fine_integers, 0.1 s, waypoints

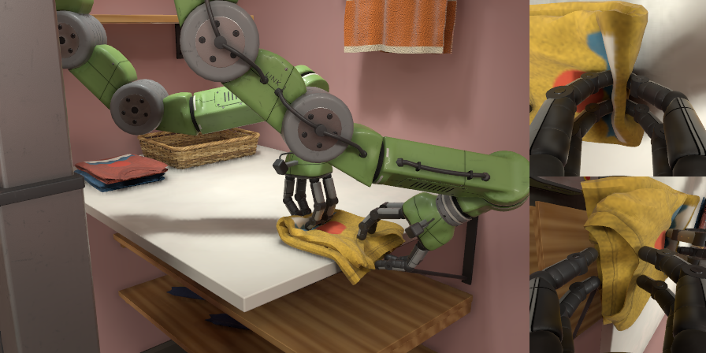R 407 -279 809, -13 78 -62, -10 61 79, 42, tips 18 -28 147, 18 30 147, -18 30 146, -18 -30 147. L 386 -135 825, 0 -9 -100, -5 99 -9, 2, tips 18 8 146, 18 -9 146, -18 -9 145, -18 10 147. Base. Camera -351 -797 1193, 66 70 -27, 73 -68 -1
40714,-27857,80865,2332,-27470,-13401,4220,1849,-2820,14697,1842,3001,14669,-1842,2985,14644,-1842,-2951,14651,38640,-13495,82502,-747,31368,-1418,165,1832,823,14632,1842,-943,14569,-1842,-938,14530,-1842,998,14666,0,0,0

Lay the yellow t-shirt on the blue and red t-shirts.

40799,-27943,80903,2254,-27511,-13381,2580,1849,-1837,14696,1842,2207,14667,-1842,2189,14641,-1842,-2158,14648,38679,-13544,82482,-548,31406,-1293,0,1820,-1618,13214,1842,2368,12560,-1842,2355,12461,-1842,-2498,12467,2,9,0
